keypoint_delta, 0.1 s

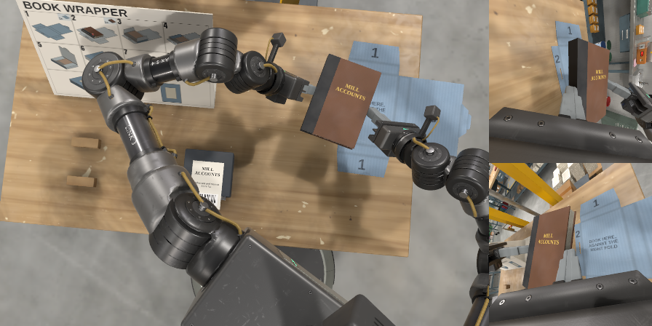R 293 1122 207, -36 68 64, 88 47 0, 0. L 146 1122 265, 71 70 0, 62 -62 -48, 0. Base. Camera 1270, 0 100 8, 100 0 0

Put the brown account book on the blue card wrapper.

R498498499494497500502501500 L501498498502499499502499499 B500500500
